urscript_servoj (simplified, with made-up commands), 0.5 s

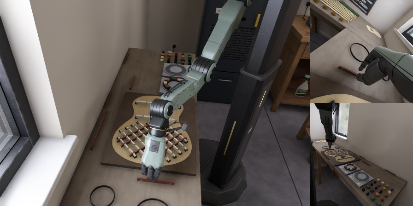R joints -96 40 54 15 -60 -26, -66 731 50, 0 0 -100, -48 88 0, 3, tips 19 40 149, 22 72 150, 8 53 89, -14 48 80. Torso joints 723. Base. Camera -423 1206 865, 50 -61 -61, -75 -66 5
servoj([-1.6825, 0.7063, 0.9369, 0.2628, -1.0473, -0.4500])
rq_move(249)
set_thumb([0.019, 0.040, 0.149])
set_index([0.022, 0.072, 0.150])
set_middle([0.008, 0.053, 0.089])
set_ring([-0.014, 0.048, 0.080])
set_torso([0.723])
set_base([0.000, 0.000, 0.0000])

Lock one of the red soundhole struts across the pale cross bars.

servoj([-1.6840, 0.7102, 0.8899, 0.2633, -1.0010, -0.4522])
rq_move(255)
set_thumb([0.020, 0.043, 0.148])
set_index([0.022, 0.069, 0.150])
set_middle([0.008, 0.053, 0.088])
set_ring([-0.014, 0.048, 0.079])
set_base([0.000, 0.000, 0.0002])
